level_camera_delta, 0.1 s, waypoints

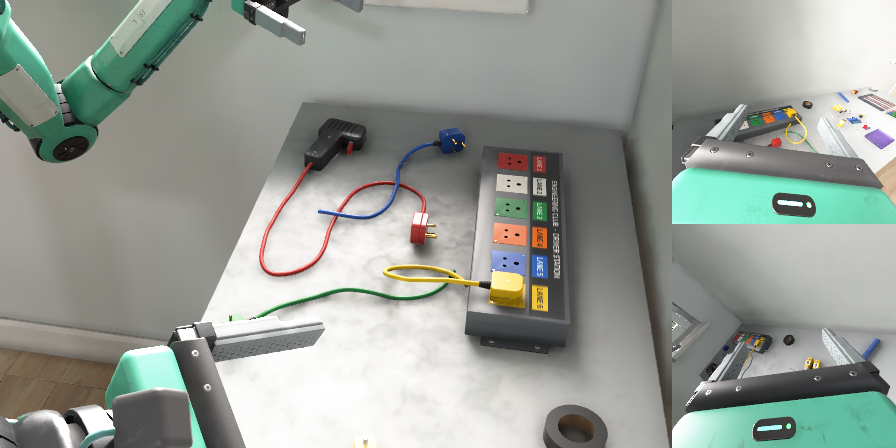R -1 378 307, 82 30 48, 39 32 -86, 110. L -16 429 1002, 75 18 -63, -65 5 -76, 105. Camera 1514, -1 61 79, 100 1 0

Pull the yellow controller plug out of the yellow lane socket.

R500500500 L510510480500500500492
